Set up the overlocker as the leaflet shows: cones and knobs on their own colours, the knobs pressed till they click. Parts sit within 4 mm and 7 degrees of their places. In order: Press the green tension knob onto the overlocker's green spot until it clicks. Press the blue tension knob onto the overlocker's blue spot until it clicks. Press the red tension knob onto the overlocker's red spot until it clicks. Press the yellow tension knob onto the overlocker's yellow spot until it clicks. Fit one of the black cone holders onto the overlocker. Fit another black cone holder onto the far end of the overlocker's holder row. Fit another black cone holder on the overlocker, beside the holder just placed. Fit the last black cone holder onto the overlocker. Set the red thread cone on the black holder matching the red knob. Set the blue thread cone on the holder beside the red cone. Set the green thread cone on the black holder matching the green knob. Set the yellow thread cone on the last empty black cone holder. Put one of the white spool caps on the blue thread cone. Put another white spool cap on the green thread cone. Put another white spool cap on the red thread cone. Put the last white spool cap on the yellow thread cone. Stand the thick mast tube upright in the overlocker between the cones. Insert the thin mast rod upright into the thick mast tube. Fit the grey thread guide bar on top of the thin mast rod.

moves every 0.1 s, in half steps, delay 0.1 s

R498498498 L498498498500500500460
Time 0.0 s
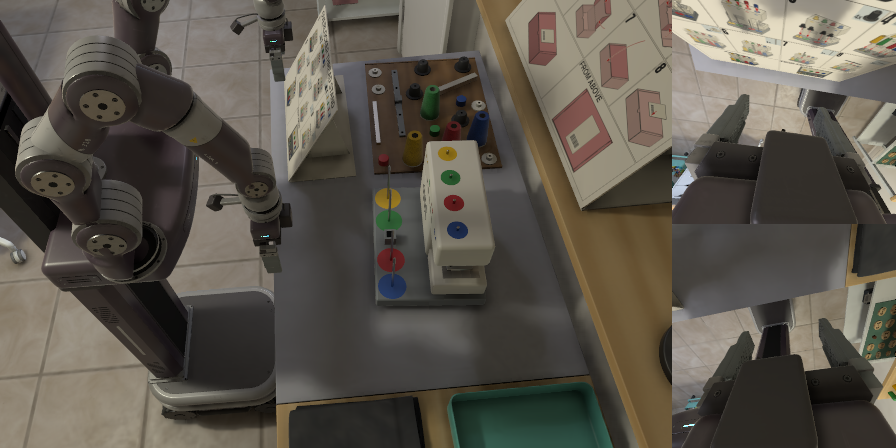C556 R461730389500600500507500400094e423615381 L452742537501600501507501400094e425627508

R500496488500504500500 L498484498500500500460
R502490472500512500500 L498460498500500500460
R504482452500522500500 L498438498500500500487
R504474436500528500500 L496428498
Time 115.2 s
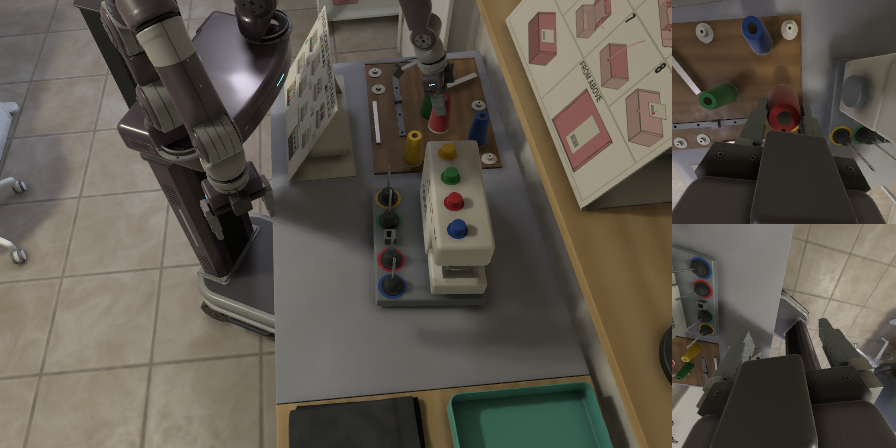C556 R448714393500600500411500454094e419609435 L556755509527596494477501403045e507639520

L414446443498520501500
L416450434501526502500
L421456424501530502500
L425462414501532502500
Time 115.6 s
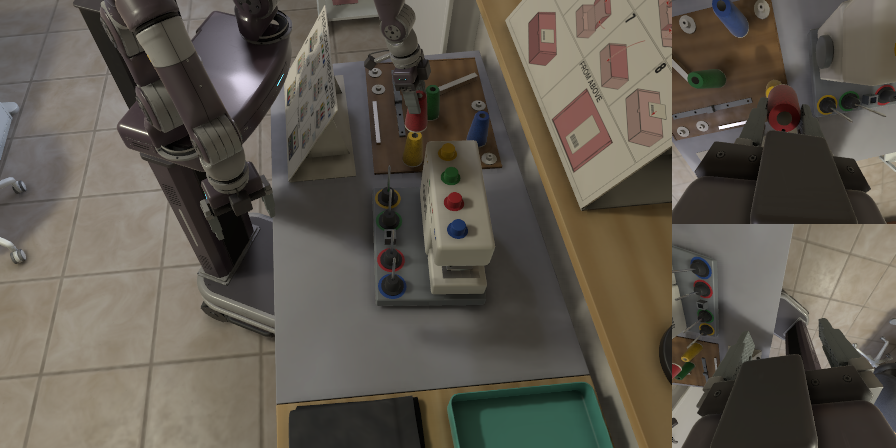C556 R448714393500600500411500454094e419609435 L539743498526596490463501407045e493627515

L431468405498534501500
L440470400498534501500
L449476395498534501500
L457480390498534501500
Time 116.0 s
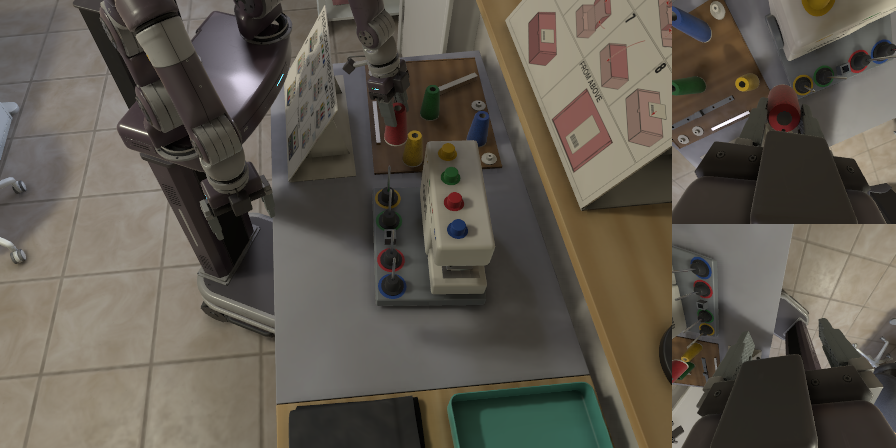C556 R448714393500600500411500454094e419609435 L525736479523596485443501418045e483621508

L465486387499530503500
L475488386498526501500
L484492383498524501500
L493496384498522501500
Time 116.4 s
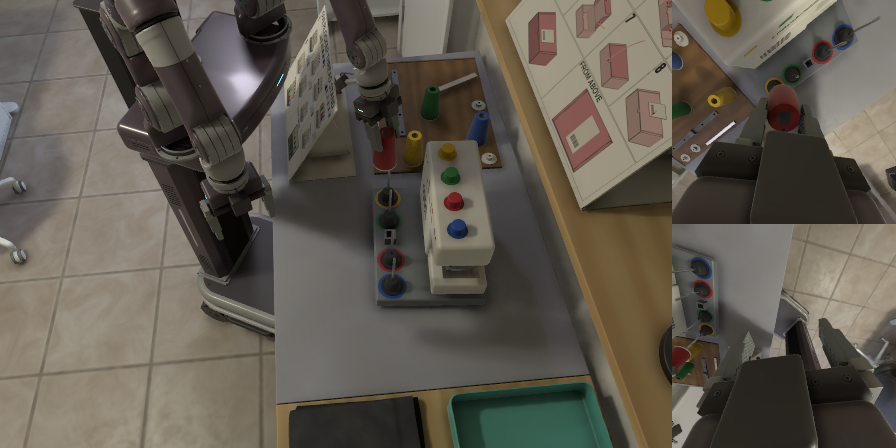C556 R448714393500600500411500454094e419609435 L518733453519596481425501434045e479624496

L502502385498520501500
L509508385498516501500
L514514394497512499500
L518522405497508499500
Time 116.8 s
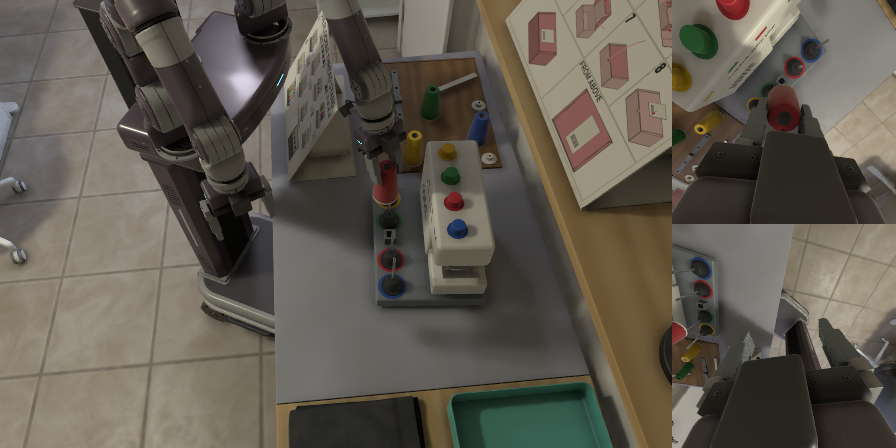C556 R448714393500600500411500454094e419609435 L519734429515597479417501444045e481634483

L514528431496506499500
L508532463
L504526488
L499512498
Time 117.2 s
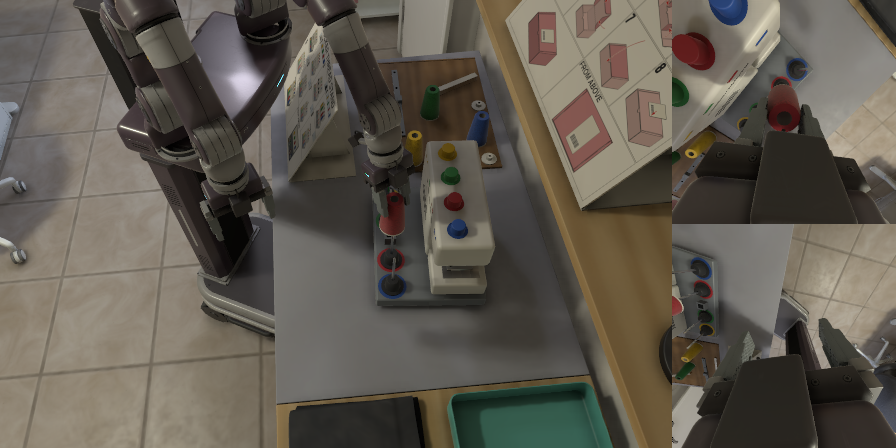C556 R448714392500600500411500454094e419609435 L522741417514596477415500447045e484643477

hold
hold
hold
L501512504
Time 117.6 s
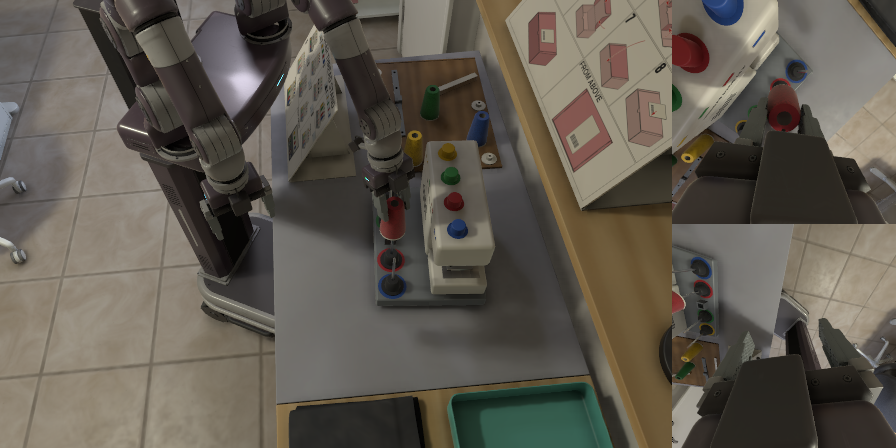C556 R448714393500600500411500454094e419609435 L521742417515596477415500447045e484644476

L502530506
L500548506
L499556504
L499566504
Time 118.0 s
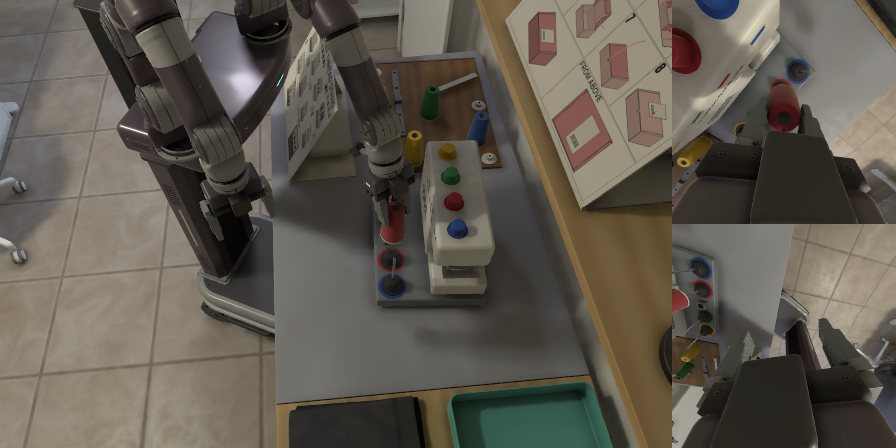C556 R448714393500600500411500454094e419609435 L522748417514596477415500447045e485647475

L499572503499500498500
L499574504
L499572503
L499564503
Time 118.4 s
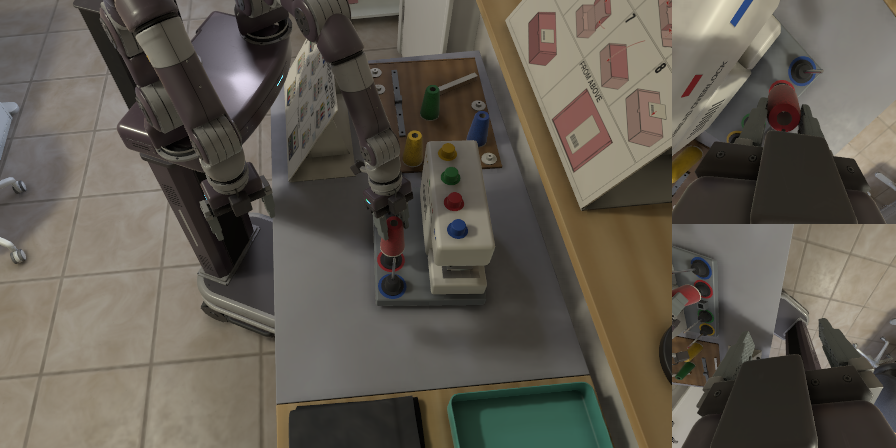C556 R448714393500600500411500454094e419609435 L522765417515596477415500447045e488661471

L499552503
L499536503
L498524505
L499510503
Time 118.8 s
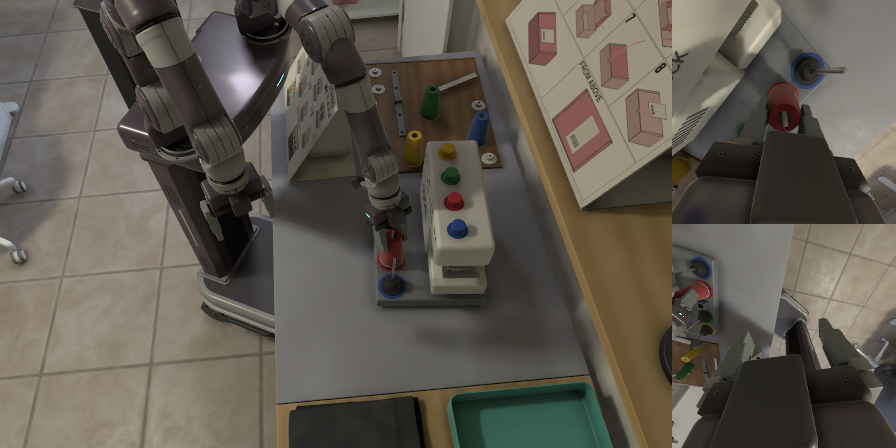C556 R448714393500600500411500454094e419609435 L522775417515596477415500447045e488667469

L499502503
hold
L499498503
L499498503500500500518
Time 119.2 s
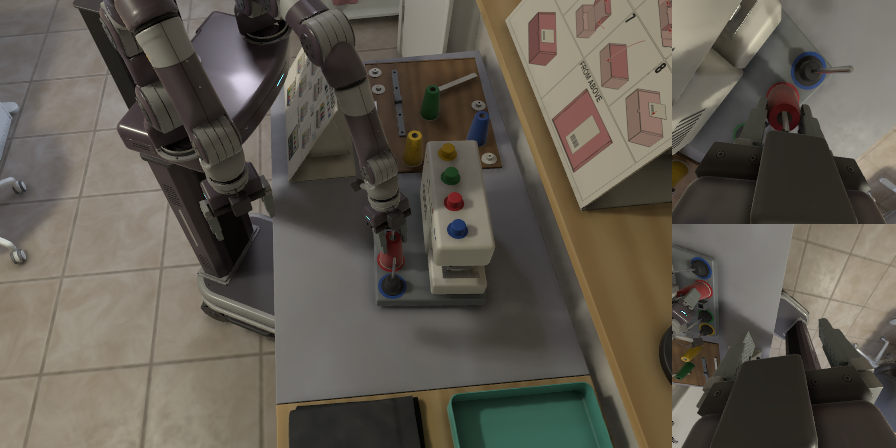C556 R448714393500600500411500454094e419609435 L522776417515596477415501447045e488669469

hold
hold
hold
L498494505
L492476513
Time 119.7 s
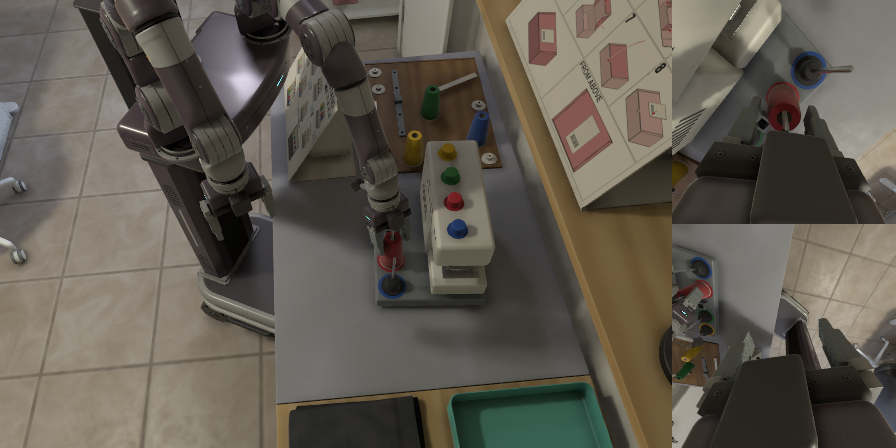C556 R448714393500600500411500454094e419609435 L522776417515596477415501447063e488669469

L486452526
L479430543
L478422558500496500500
L485424577500492500500
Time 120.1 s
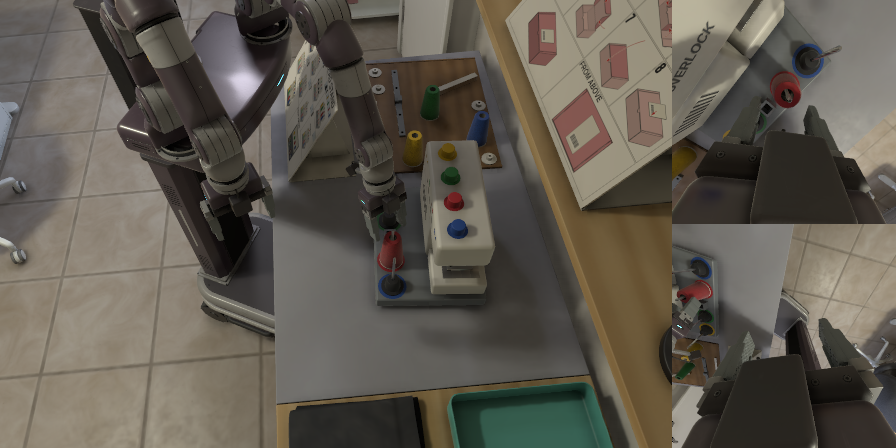C556 R448714393500600500411500454094e419609435 L519766423516596477415501447063e487658472

L494434593500490500500
L505448604499484498500
L516462607497480499500
L526472612497476499500
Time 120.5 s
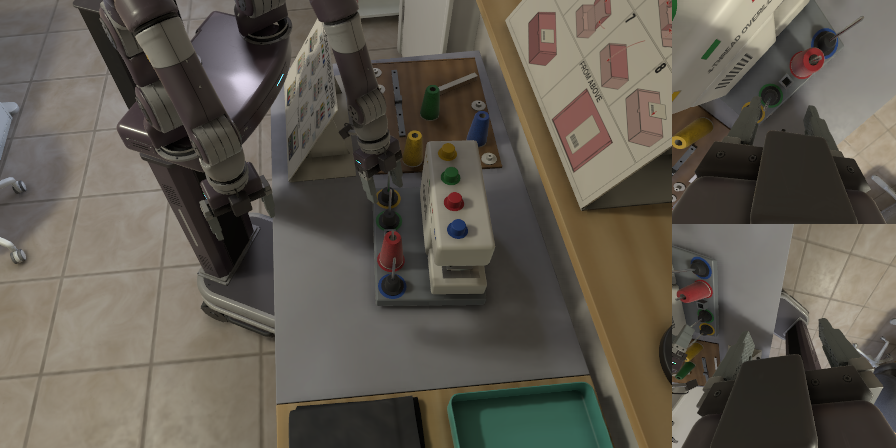C556 R448714393500600500411500454094e419609435 L519753442519595477421501439063e485641483

L537482612499474498500
L545490609499472498500
Re500502500 L553494609499468498500e516496564
Re500498500 L560500606499466496500e513508568
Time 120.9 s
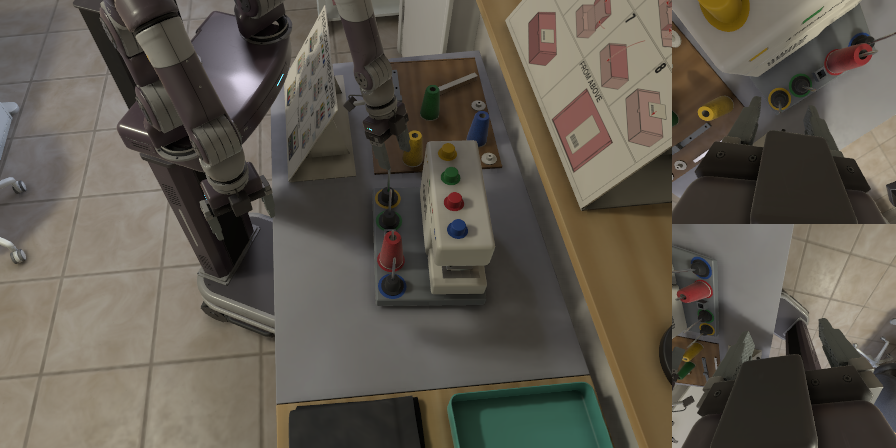C556 R448714393500600500411500454094e419609435 L526750464524595479433500425063e488634495

Re500496500 L568504603499466496500e516514564
L573506601499466496500
L577510598499468496500
L581514592501470496500
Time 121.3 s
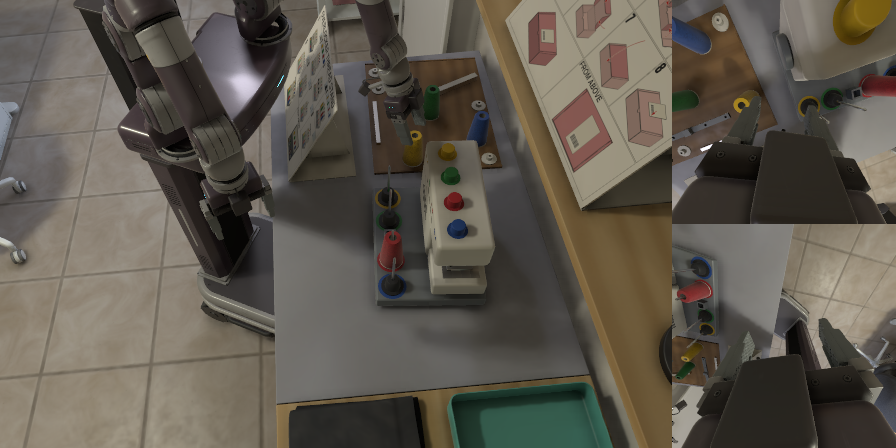C556 R448714393500600500411500454094e419609435 L540752484531594483453500412063e493636507

L586516589501470496500
L589518585501472496500
L590522581499474496500
Re500502500 L592524576499476496500e565534535
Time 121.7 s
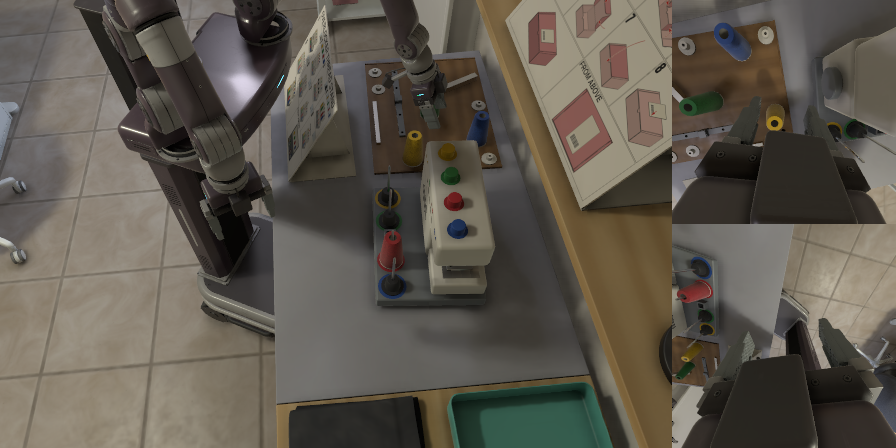C556 R448714393500600500411500454094e419609435 L557756501536593490471501404063e501642516

Re500504500 L595528573499478498500e571540533
Re500504500 L595532566501482497500e564548533
L594538563501484497500
L587542554499486498500
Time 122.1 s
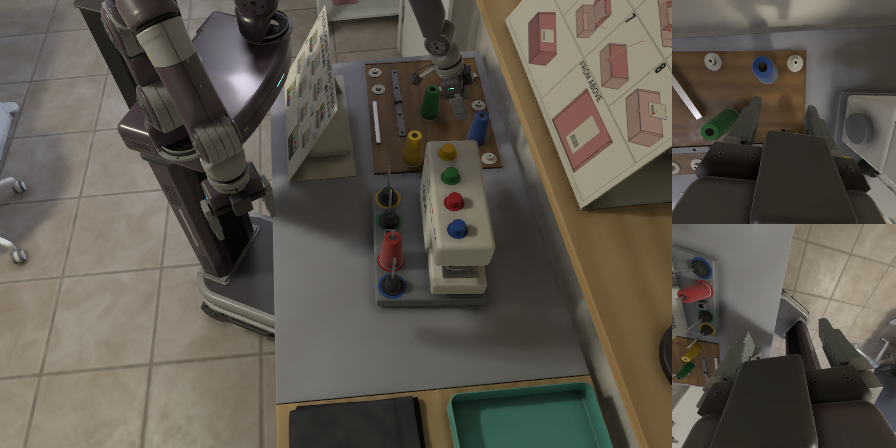C556 R448714393500600500411500454094e419609435 L576763514537593495485501401063e515649522

L575544544499490498500
L548542528
L524534513501496497500
L508518506
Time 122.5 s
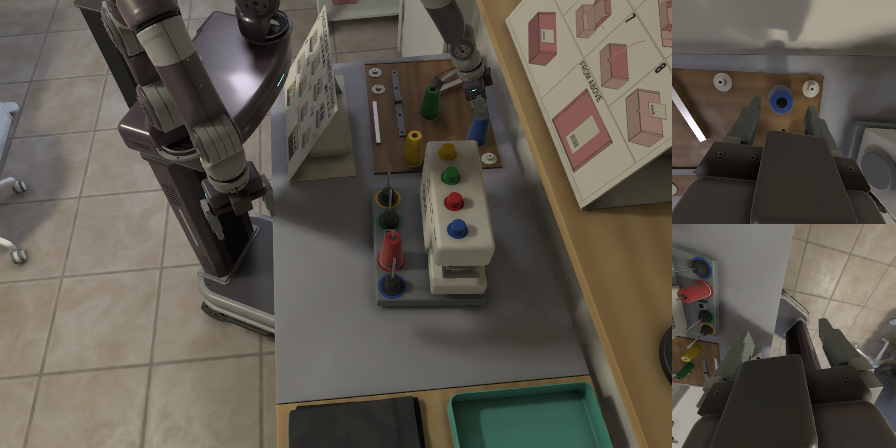C556 R448714393500600500411500454094e419609435 L589772521537593497491500400063e523664527

hold
hold
hold
L500514500
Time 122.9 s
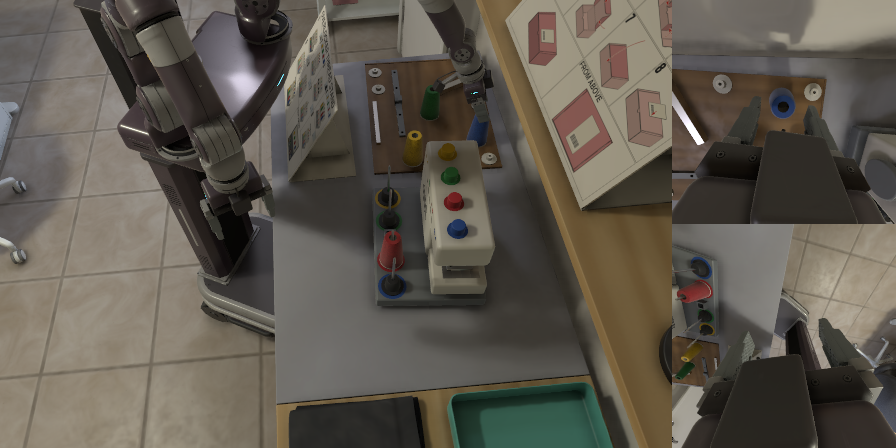C556 R448714393500600500411500454094e419609435 L589774522538592498492501400063e523666527

L500532500
L498540501
L498538501
L498536501
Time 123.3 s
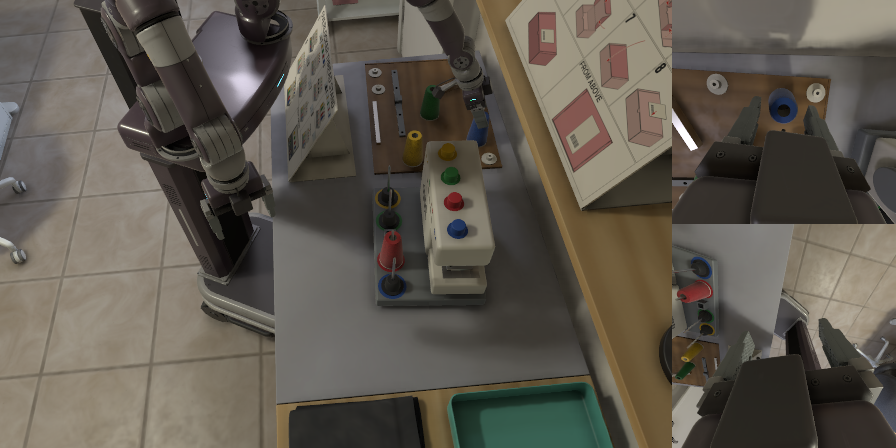C556 R448714393500600500411500454094e419609435 L590780522538592498492501400063e524671527

L497532499
L498518501
hold
hold
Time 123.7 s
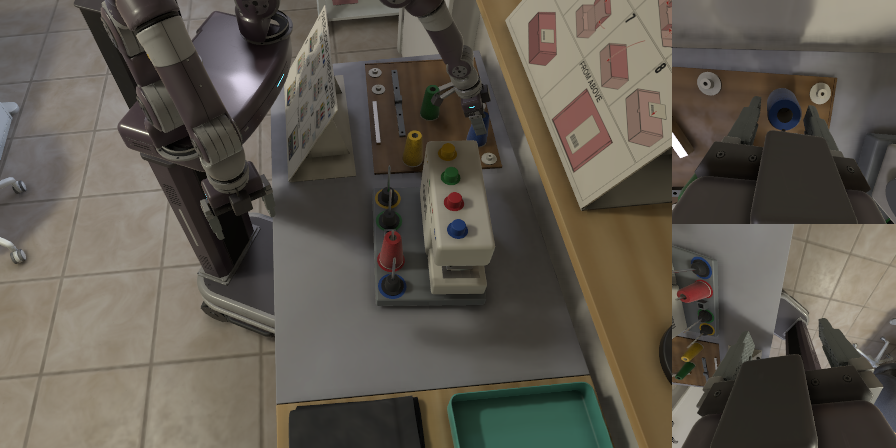C556 R448714393500600500411500454094e419609435 L590786522538592498492501400063e525678527

hold
L497498499500502500477
hold
L498498501
hold
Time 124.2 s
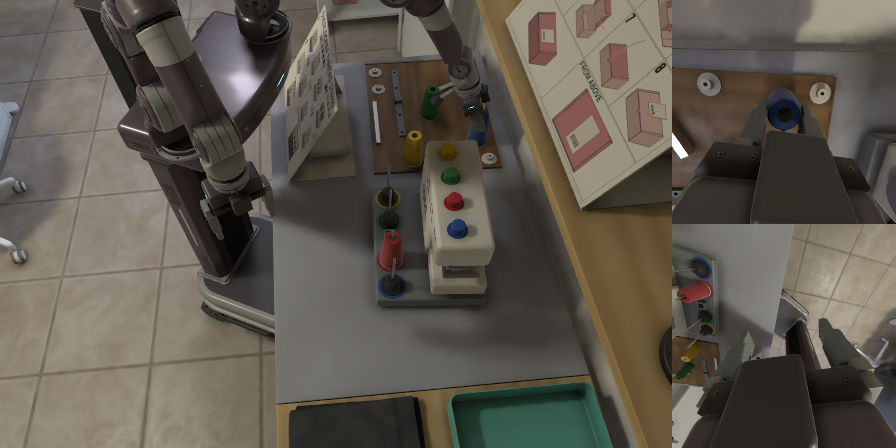C556 R448714393500600500411500454094e419609435 L590786522538592497491501400044e525677527

L498484501
L498460501
L499430496499500498500
L495408493499502496500
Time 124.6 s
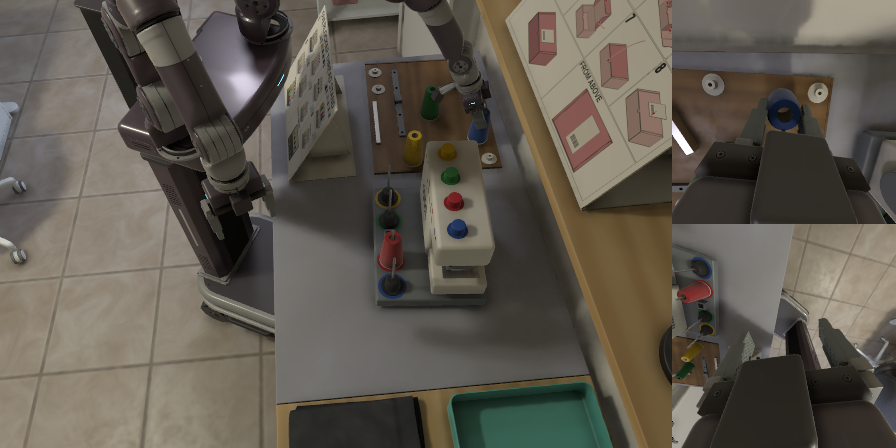C556 R448714393500600500411500454094e419609435 L590781522538592497491501400044e525674527

L491394486499506496500
L488390479501508496500
L482394468501510496500
L479396459502512493500
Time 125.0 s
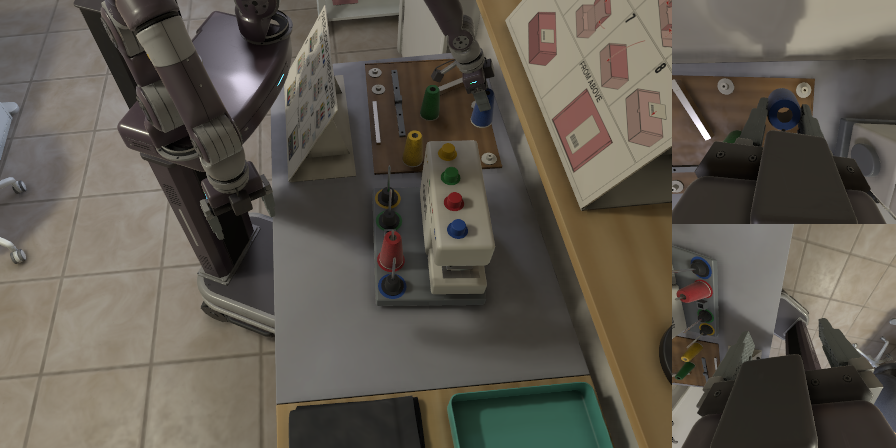C556 R448714393500600500411500454094e419609435 L588760518542591496487501401044e520656526

L474400450501514491500
L469404443501516491500
L465410436499518492500
L462418428499522492500
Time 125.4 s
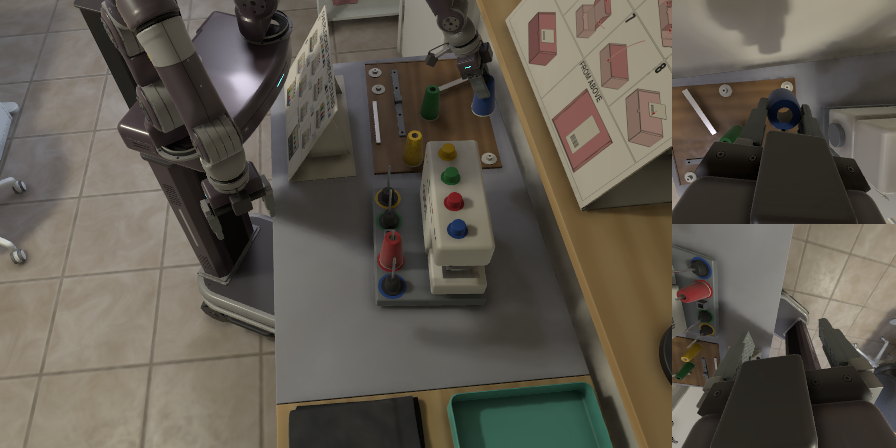C556 R448714393500600500411500454094e419609435 L583740508546588492477503403044e511639522

L460426421499524492500
L455432414501524491500
L452438411499526492500
L451446407499528492500
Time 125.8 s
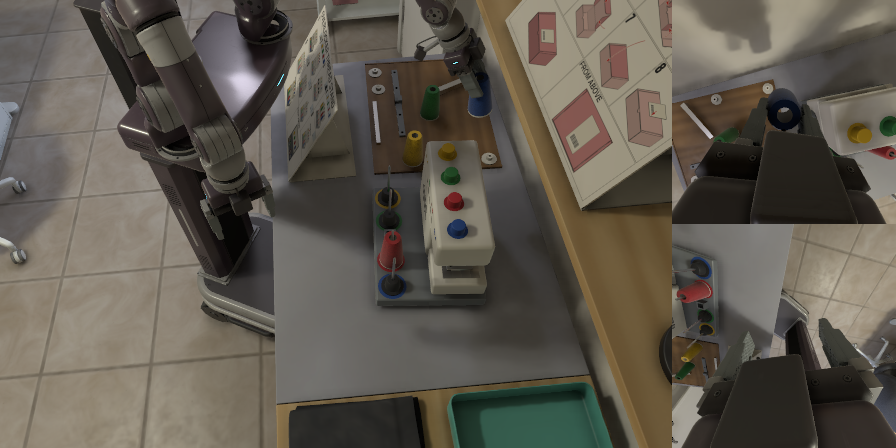C556 R448714393500600500411500454094e419609435 L574725492550585484462505408044e500628517

L449452403499528492500
L447458402501528496500
L444466399502530499500
L441472398503532503500
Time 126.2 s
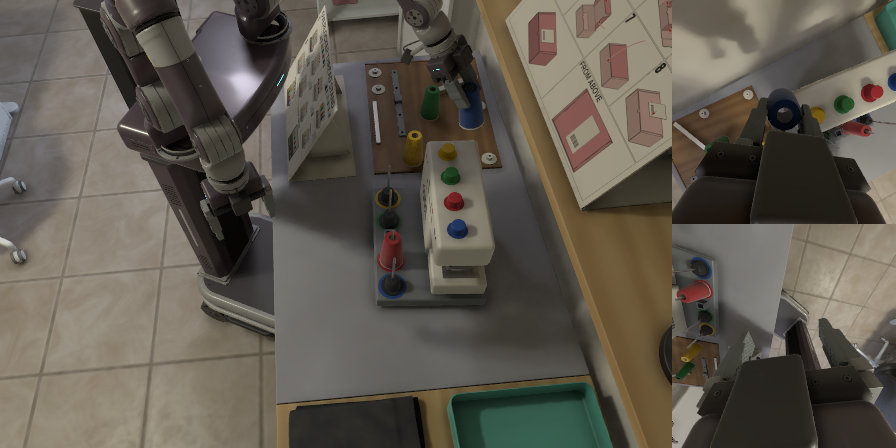C556 R448714393500600500411500454094e419609435 L564716472550583475445508417044e490622512

L441476398503532508500
L438482396501534510500
L437490399501534510500
L437494399503534509500
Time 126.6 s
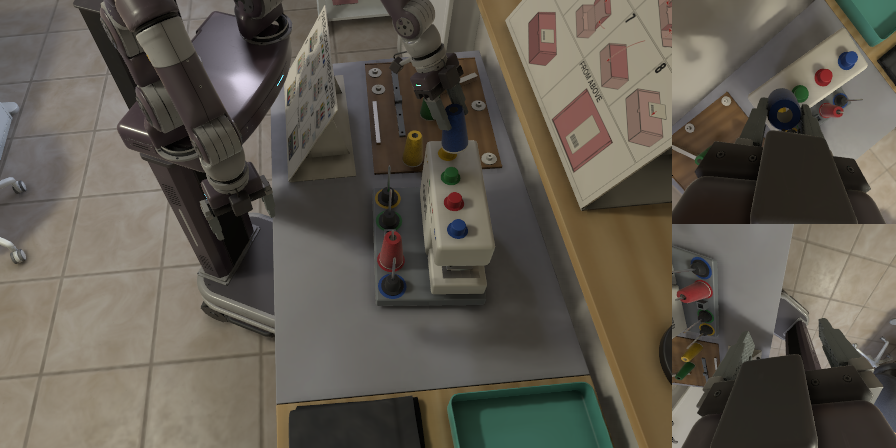C556 R448714393500600500411500454094e419609435 L552712451539586467427506432044e486621506

L439498398503532508500
L439506398503532508500
L440514402503530508500
L441520404505528507500
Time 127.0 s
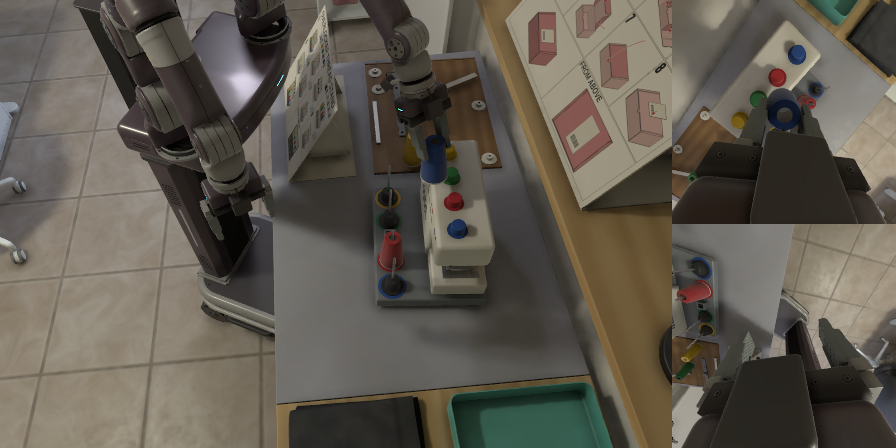C556 R448714393500600500411500454094e419609435 L539713428524589462412503452044e484626494

L442528406504526505500
L442538408504526505500
L446552417502524506500
L453564425501520504500
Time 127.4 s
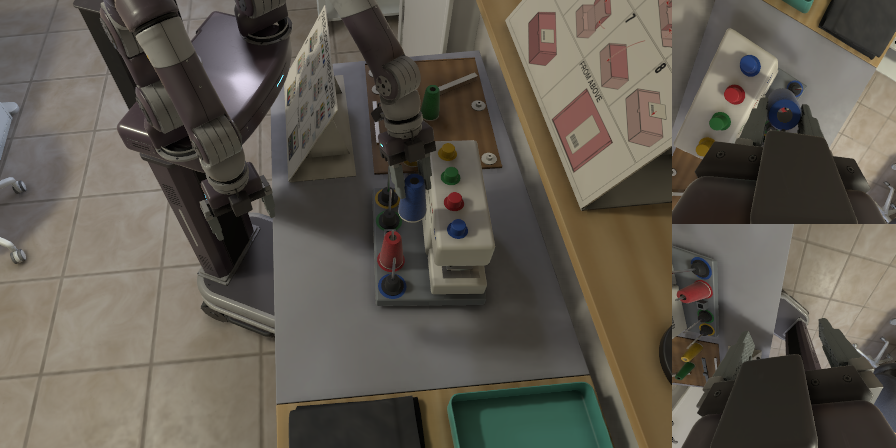C556 R448714393500600500411500454094e419609435 L529720411515591463406502466044e484633484

L462572439501516502500
L472578457501512502500
L483572476
L491554493500504500500
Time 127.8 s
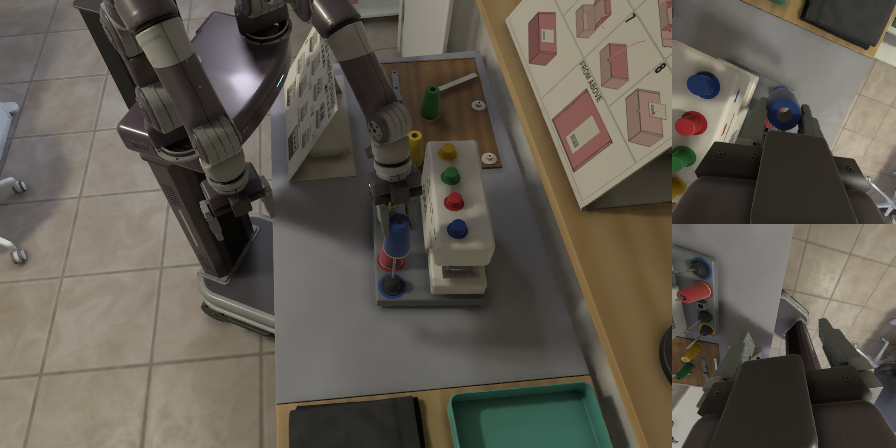C556 R448714393500600500411500454094e419609435 L522736400509592463403500476044e485647474

L496532501
hold
L499502503
hold
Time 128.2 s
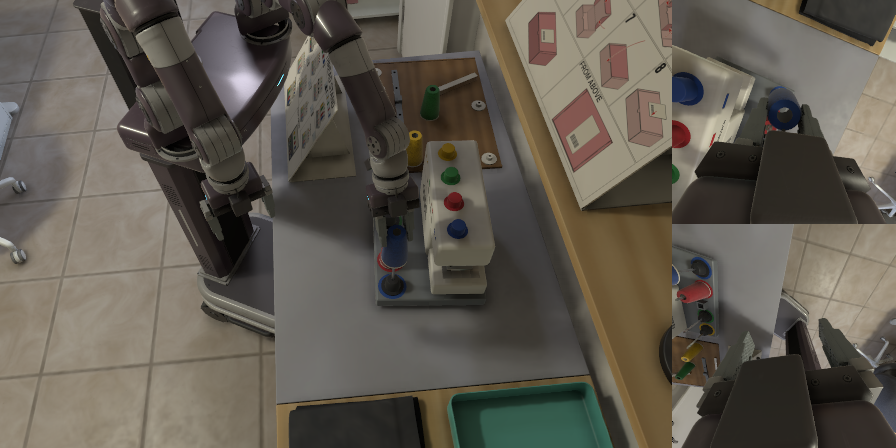C556 R448714393500600500411500454094e419609435 L521742399509592463403501477044e485652471

hold
hold
hold
L499496504
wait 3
L497512503
